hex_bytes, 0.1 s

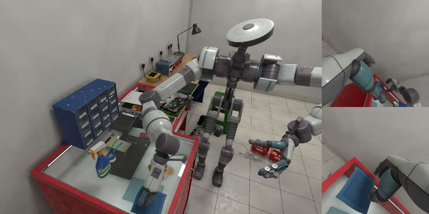R -41 801 483, -29 96 7, -33 -3 -94, 66, tips 22 15 153, 30 101 155, 6 102 155. L 425 601 535, -98 17 4, 0 -27 96, 115, tips 22 9 153, 30 -126 155, 6 -125 155. Camera 893, 1 56 83, 100 -2 0

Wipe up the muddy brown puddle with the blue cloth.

8588088C480080080071180080080080080080080080080080080080080080080009D800800800800800800800800800
